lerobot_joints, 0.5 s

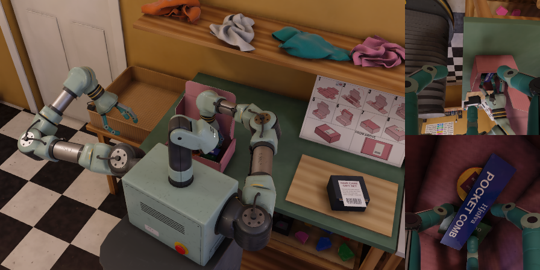R joints 96 -17 -105 66 130 -92 100, 454 186 39, 0 0 -100, 99 15 0, 62, tips 0 -40 147, 34 20 147, -33 19 146. L joints 129 110 -101 116 161 -119 -79, 272 441 177, 23 -54 -81, 76 62 -20, 82, tips 0 49 147, 42 -24 147, -43 -25 147. Torso joints 237. Base. Camera -558 -426 1237, 61 38 -69, 54 -84 2
{"right_j1.pos": 96.3, "right_j2.pos": -17.2, "right_j3.pos": -105.1, "right_j4.pos": 65.8, "right_j5.pos": 130.2, "right_j6.pos": -92.1, "right_j7.pos": 99.7, "right_grip.pos": 44, "right_thumb_x.pos": 0.0, "right_thumb_y.pos": -39.7, "right_thumb_z.pos": 146.9, "right_index_x.pos": 33.6, "right_index_y.pos": 19.7, "right_index_z.pos": 146.7, "right_middle_x.pos": -33.0, "right_middle_y.pos": 19.3, "right_middle_z.pos": 146.3, "left_j1.pos": 128.5, "left_j2.pos": 109.8, "left_j3.pos": -101.1, "left_j4.pos": 116.4, "left_j5.pos": 161.0, "left_j6.pos": -119.2, "left_j7.pos": -79.2, "left_grip.pos": 57, "left_thumb_x.pos": 0.0, "left_thumb_y.pos": 48.7, "left_thumb_z.pos": 146.7, "left_index_x.pos": 42.0, "left_index_y.pos": -24.0, "left_index_z.pos": 146.5, "left_middle_x.pos": -42.8, "left_middle_y.pos": -24.9, "left_middle_z.pos": 146.7, "t1.pos": 237.4, "forward.pos": 0.0, "left.pos": 0.0, "turn_left.pos": 0.0}

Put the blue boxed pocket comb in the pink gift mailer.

{"right_j1.pos": 101.8, "right_j2.pos": -16.9, "right_j3.pos": -102.8, "right_j4.pos": 66.4, "right_j5.pos": 135.5, "right_j6.pos": -95.8, "right_j7.pos": 101.2, "right_grip.pos": 62, "right_thumb_x.pos": 0.0, "right_thumb_y.pos": -50.7, "right_thumb_z.pos": 146.9, "right_index_x.pos": 43.8, "right_index_y.pos": 25.8, "right_index_z.pos": 146.6, "right_middle_x.pos": -46.3, "right_middle_y.pos": 25.8, "right_middle_z.pos": 146.4, "left_j1.pos": 128.5, "left_j2.pos": 109.8, "left_j3.pos": -101.0, "left_j4.pos": 116.4, "left_j5.pos": 161.1, "left_j6.pos": -119.3, "left_j7.pos": -79.2, "left_grip.pos": 58, "left_thumb_x.pos": 0.0, "left_thumb_y.pos": 49.0, "left_thumb_z.pos": 146.7, "left_index_x.pos": 42.8, "left_index_y.pos": -24.2, "left_index_z.pos": 146.4, "left_middle_x.pos": -42.5, "left_middle_y.pos": -24.7, "left_middle_z.pos": 146.7, "t1.pos": 237.4, "forward.pos": 0.1, "left.pos": -0.1, "turn_left.pos": 0.0}
